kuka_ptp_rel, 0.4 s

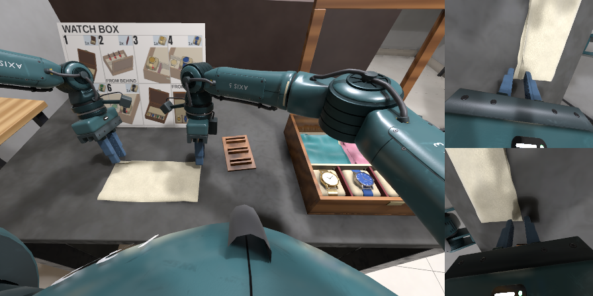R joints 87 -8 -98 58 -72 90 -30, 422 101 24, -32 1 -95, 94 10 -32, 23. L joints -55 130 25 94 -45 67 -71, 402 327 28, -30 -24 -92, -95 -6 32, 22. Torso joints 256. Base. Head 6 49. Camera 107 8 431, 66 7 -75, 10 -100 0

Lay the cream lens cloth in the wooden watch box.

R: PTP_REL {A1 2.63, A2 2.38, A3 -0.35, A4 6.52, A5 -2.95, A6 -3.38, A7 4.23}
L: PTP_REL {A1 4.99, A2 -2.47, A3 -1.74, A4 4.27, A5 -3.81, A6 -3.92, A7 2.14}
L: GRIP(26.5)
